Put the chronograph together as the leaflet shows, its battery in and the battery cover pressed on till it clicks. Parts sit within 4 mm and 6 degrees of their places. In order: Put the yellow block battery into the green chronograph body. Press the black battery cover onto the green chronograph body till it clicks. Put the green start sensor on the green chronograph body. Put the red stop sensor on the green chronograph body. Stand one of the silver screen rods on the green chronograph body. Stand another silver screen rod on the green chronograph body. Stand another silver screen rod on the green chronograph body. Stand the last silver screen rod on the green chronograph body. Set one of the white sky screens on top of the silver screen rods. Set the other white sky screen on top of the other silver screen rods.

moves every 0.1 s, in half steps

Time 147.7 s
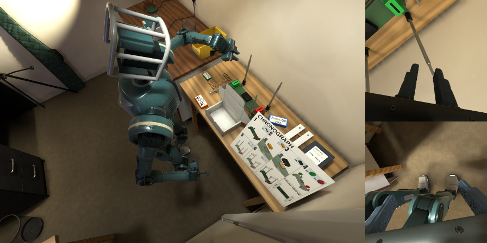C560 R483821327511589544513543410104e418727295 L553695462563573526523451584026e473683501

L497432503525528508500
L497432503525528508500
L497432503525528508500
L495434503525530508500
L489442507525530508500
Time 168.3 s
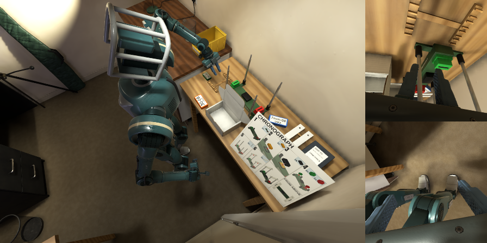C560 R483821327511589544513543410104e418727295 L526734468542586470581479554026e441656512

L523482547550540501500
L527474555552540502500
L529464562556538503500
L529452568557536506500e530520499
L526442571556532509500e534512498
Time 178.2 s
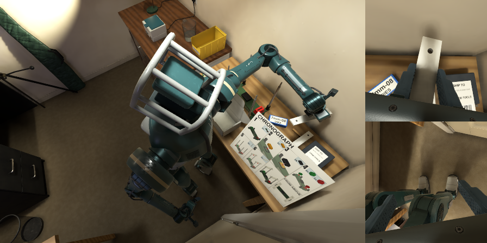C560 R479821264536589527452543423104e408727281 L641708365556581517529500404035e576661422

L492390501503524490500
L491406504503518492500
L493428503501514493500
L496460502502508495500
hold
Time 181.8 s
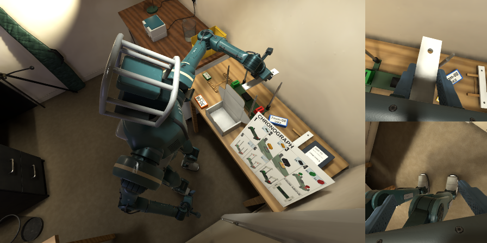C560 R474821273525589538482543411104e402727265 L586693416556577531548500412035e508659457

L552514456500502500500
L550514456
L537518469
L521522481
L510516494
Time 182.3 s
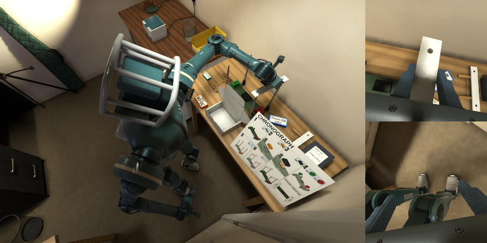C560 R474821273525589538482543411104e402727265 L597697407557577531547500412035e520661449

L502506498
hold
hold
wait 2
L502498500
hold
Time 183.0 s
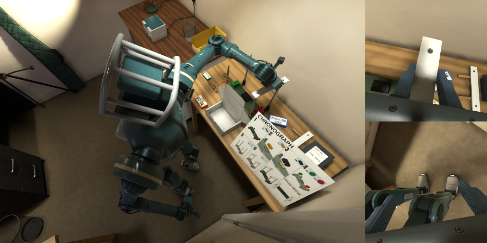C560 R474821273525589538482543411104e402727265 L598698407557577530547500412035e520661449

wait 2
L498502500
L496504500500500502500
L498508500
L500508500
L500510500
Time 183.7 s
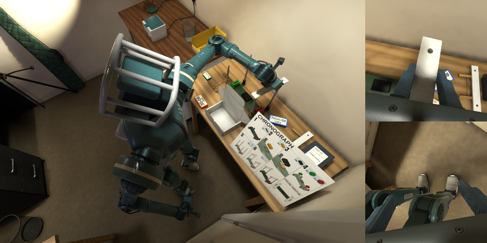C560 R474821273525589538482543411104e402727265 L597699407556577530547501412035e520662449

L500512500
L500512500
L500510500
L500506500
hold
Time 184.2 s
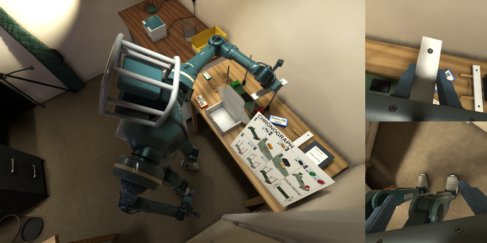C560 R474821273525589538482543411104e402727265 L597702407556577530547501412035e520662449

hold
L500510500
L500520500
L500524500
L500522500
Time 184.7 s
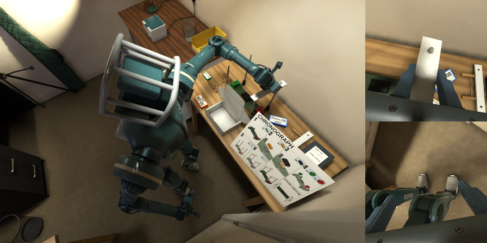C560 R474821273525589538482543411104e402727265 L597706407556577530547501412035e520663449

L500518500
L500514500
L500510500
L500506498
hold
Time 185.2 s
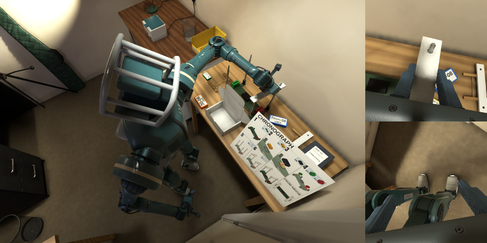C560 R474821273525589538482543411104e402727265 L597709407556577530547501412035e520664449

hold
hold
L500500500500500500517
hold
hold
hold
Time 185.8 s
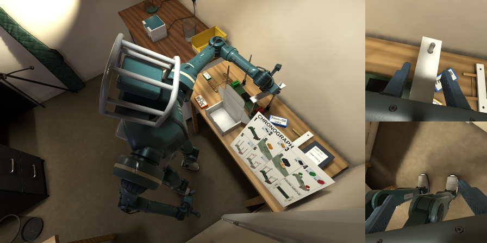C560 R474821273525589538482543411104e402727265 L597709407556577530547501412052e520664449

hold
hold
L498482500
L496464498
L492444496
L490434494498498500500
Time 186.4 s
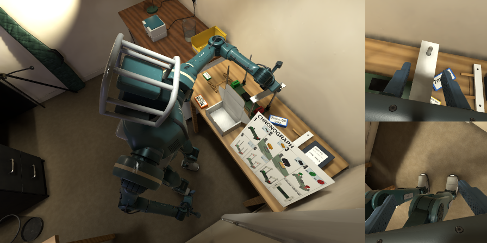C560 R474821273525589538482543411104e402727265 L597702407556577530547501412052e520663449

L486430505498494502500
L489436518498486504500e504480500
L508458550496476508500e504484498
L531482579494468510500e506492496
L536498597492464510500e504496498
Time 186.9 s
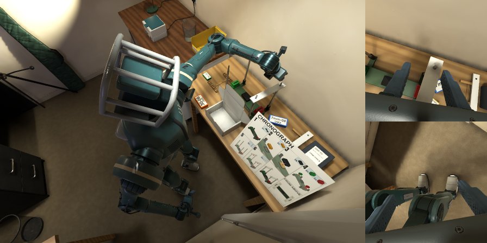C560 R474821273525589538482543411104e402727265 L598689416547581536560501420052e520659449

L530500595492464508500e504498498
L519498579492468506500e504498498
L512498560492476504500e504498498
L507498534496486502500e502498500
L502500512e500500500
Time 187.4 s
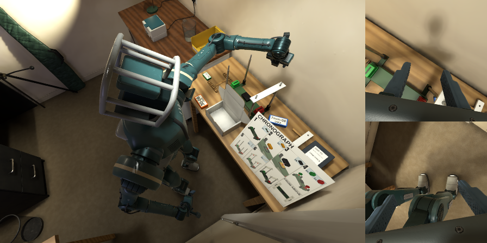C560 R474821273525589538482543411104e402727265 L602689434532586540578500438052e521658448

Le500500500
hold
hold
hold
B502501496
B507503485
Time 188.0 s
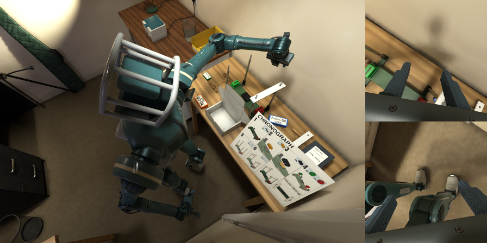C560 R474821273525589538482543411104e402727265 L603689434533585541578500438052e522658448

B514505469
B520507453
B526508440
B529510432
B531510428
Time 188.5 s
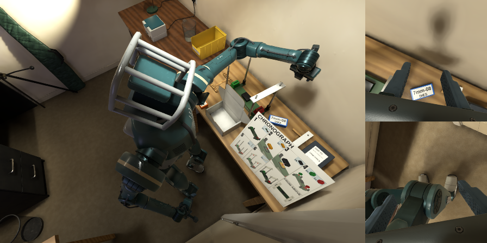C560 R474821268531589533466543416104e401727272 L629689404539585534566500425052e551658432

B531510428
B529509433
B525509442
B519507455
B513505469
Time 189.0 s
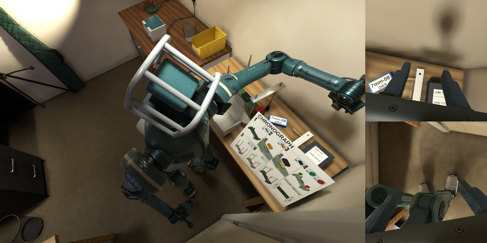C560 R472821262538589525448543426104e403727283 L654689359546585525547500412052e584658404

B506502486
hold
hold
hold
hold
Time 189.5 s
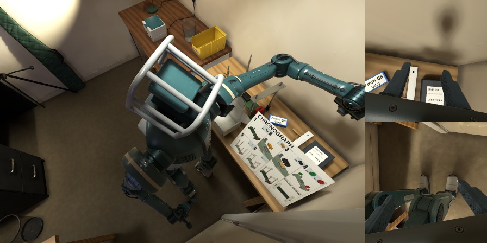C560 R472821261538589524447543427104e403727284 L656689354547585524545500411052e587658401

hold
hold
L494526501500498500496
L488556499
L484586499500496500500
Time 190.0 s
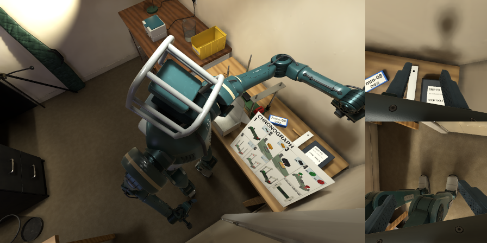C560 R472821261538589524447543427104e403727284 L654694354546585524546500411048e587660402

L480600501500494500500
L478608500500494500500
L478608500500496500500
L478608500500496500500
L477608498500494500500
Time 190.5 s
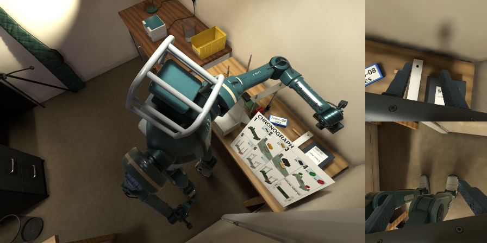C560 R472821261538589524446543427104e403727284 L650719354546585526549500413048e586665404

L477608498500494500500
L478606500500494500500
L480592501e505518484
L486570498499498498500e505516484
L493538499499498498500
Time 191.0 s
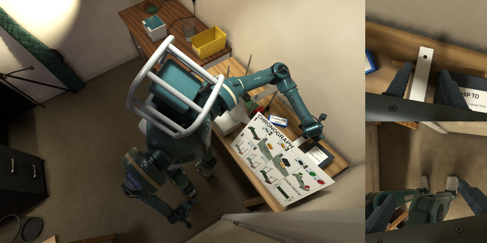C560 R472821261538589524446543427104e403727284 L644746354545585528553500415048e587671400

hold
hold
hold
hold
L503522501
L503546501
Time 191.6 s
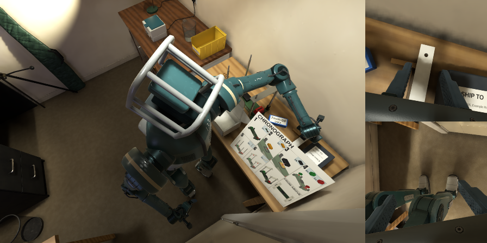C560 R472821261538589524447543427104e403727284 L644749354545585528554499416048e587673399

L505562502
L508564503
L509554504
L506542504
L504528503
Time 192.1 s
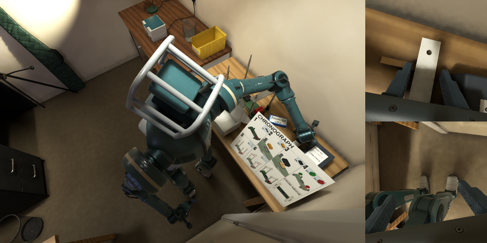C560 R472821261538589524446543427104e403727284 L645764355545585528554500416048e587679395

L500520500
hold
hold
hold
L500500500501500502500
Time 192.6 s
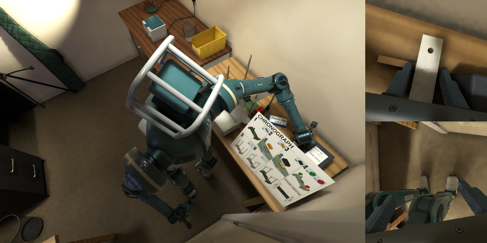C560 R472821261538589524446543427104e403727284 L645767355545585528554500416048e587680394

L500500500501500502460
L500500500500500500460
L500500500500500500460
L500500500500500500464
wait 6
L498500501
hold
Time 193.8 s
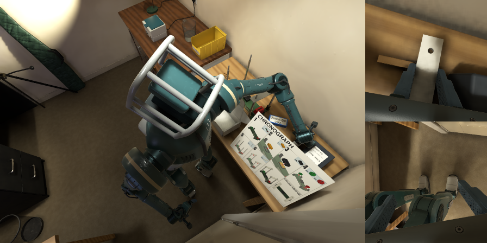C560 R472821261538589524446543427104e403727284 L645767355544585528554500416035e587680393

hold
hold
L500484500
L500464500
L502442499500502500500
L502428495500504500500
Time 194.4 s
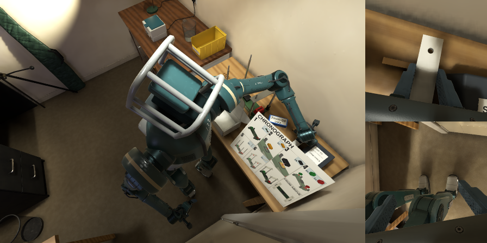C560 R472821261538589524446543427104e403727284 L645760355545585528553500415035e587677396

L506416477499512503500
L511410459497520504500
L515408445497528504500
L516406438497532504500
L516402438497534504500e509470491
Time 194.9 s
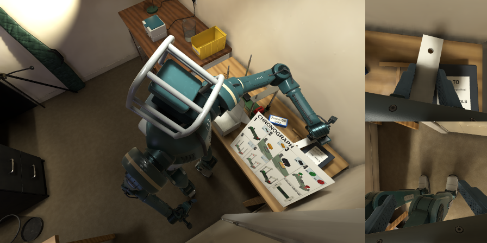C560 R472821261538589524446543427104e403727284 L648737344547587518536500407035e588670398

L511398443497536504500
L506396450498538501500
L503394456499538498500
L499390462501536497500
L495388469501536497500
